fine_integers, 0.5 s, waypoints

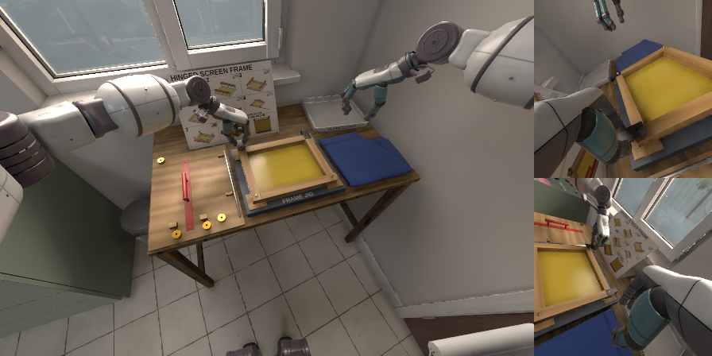R 728 -400 224, -1 0 -100, 68 74 -1, 50, tips 22 23 153, 30 93 155, 6 93 154. L 802 21 74, -5 -2 -100, -22 97 0, 5, tips 22 -40 153, 24 -75 155, 9 -56 78. Base. Head -8 54. Camera 186 -10 640, 59 -8 -80, -13 -99 0
72809,-40033,22353,-11386,-29219,82,4997,2168,2256,15342,2963,9286,15483,600,9300,15442,80211,2135,7391,3465,-30657,153,468,2201,-4040,15253,2407,-7464,15478,903,-5632,7819,0,0,0,-1344,9353

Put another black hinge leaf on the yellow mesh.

72796,-40046,22381,-11387,-29220,82,5009,2164,2261,15340,2963,9300,15483,595,9361,15450,80372,2149,6974,3411,-30658,-46,0,2435,-5406,14855,2593,-6224,15111,902,-5637,7813,-4,8,0,-1334,9352
